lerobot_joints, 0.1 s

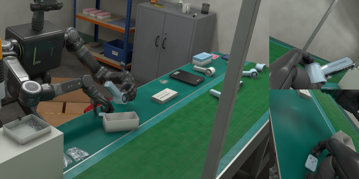R joints 82 15 -89 100 45 -62 49, 483 94 14, 0 0 -100, 74 68 0, 53, tips 15 13 124, 23 81 126, 6 81 125, -10 40 66, -22 39 60. L joints 36 29 -17 97 93 -35 19, 596 104 176, 11 -98 -18, -96 -5 -28, 49, tips 10 -15 124, 20 -79 125, 6 -80 126, -11 -81 121, -27 -74 109. Torso joints 172. Camera 1546 -1152 965, -51 74 -43, 79 61 10
{"right_j1.pos": 82.1, "right_j2.pos": 15.0, "right_j3.pos": -89.3, "right_j4.pos": 99.5, "right_j5.pos": 44.8, "right_j6.pos": -62.3, "right_j7.pos": 49.1, "right_grip.pos": 56, "right_thumb_x.pos": 14.6, "right_thumb_y.pos": 12.5, "right_thumb_z.pos": 124.3, "right_index_x.pos": 23.5, "right_index_y.pos": 80.8, "right_index_z.pos": 125.5, "right_middle_x.pos": 6.3, "right_middle_y.pos": 80.8, "right_middle_z.pos": 125.1, "right_ring_x.pos": -9.8, "right_ring_y.pos": 39.9, "right_ring_z.pos": 66.1, "right_little_x.pos": -21.5, "right_little_y.pos": 38.8, "right_little_z.pos": 59.5, "left_j1.pos": 36.0, "left_j2.pos": 28.8, "left_j3.pos": -17.0, "left_j4.pos": 97.0, "left_j5.pos": 92.7, "left_j6.pos": -34.9, "left_j7.pos": 19.4, "left_grip.pos": 51, "left_thumb_x.pos": 10.0, "left_thumb_y.pos": -15.2, "left_thumb_z.pos": 123.8, "left_index_x.pos": 20.2, "left_index_y.pos": -79.0, "left_index_z.pos": 125.4, "left_middle_x.pos": 5.5, "left_middle_y.pos": -79.8, "left_middle_z.pos": 125.6, "left_ring_x.pos": -10.8, "left_ring_y.pos": -80.5, "left_ring_z.pos": 121.4, "left_little_x.pos": -27.5, "left_little_y.pos": -74.0, "left_little_z.pos": 109.2, "t1.pos": 172.1}

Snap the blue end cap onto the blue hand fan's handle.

{"right_j1.pos": 82.0, "right_j2.pos": 15.0, "right_j3.pos": -89.3, "right_j4.pos": 99.5, "right_j5.pos": 44.8, "right_j6.pos": -62.3, "right_j7.pos": 49.1, "right_grip.pos": 45, "right_thumb_x.pos": 14.6, "right_thumb_y.pos": 17.5, "right_thumb_z.pos": 124.3, "right_index_x.pos": 23.5, "right_index_y.pos": 75.9, "right_index_z.pos": 125.5, "right_middle_x.pos": 6.3, "right_middle_y.pos": 75.8, "right_middle_z.pos": 125.0, "right_ring_x.pos": -9.9, "right_ring_y.pos": 39.8, "right_ring_z.pos": 66.1, "right_little_x.pos": -21.1, "right_little_y.pos": 39.3, "right_little_z.pos": 59.1, "left_j1.pos": 36.0, "left_j2.pos": 28.8, "left_j3.pos": -16.9, "left_j4.pos": 97.0, "left_j5.pos": 92.8, "left_j6.pos": -34.9, "left_j7.pos": 19.4, "left_grip.pos": 35, "left_thumb_x.pos": 18.2, "left_thumb_y.pos": -67.3, "left_thumb_z.pos": 102.6, "left_index_x.pos": 20.0, "left_index_y.pos": -48.9, "left_index_z.pos": 117.3, "left_middle_x.pos": 4.4, "left_middle_y.pos": -61.7, "left_middle_z.pos": 120.6, "left_ring_x.pos": -11.4, "left_ring_y.pos": -72.7, "left_ring_z.pos": 120.6, "left_little_x.pos": -27.4, "left_little_y.pos": -73.9, "left_little_z.pos": 109.1, "t1.pos": 172.1}
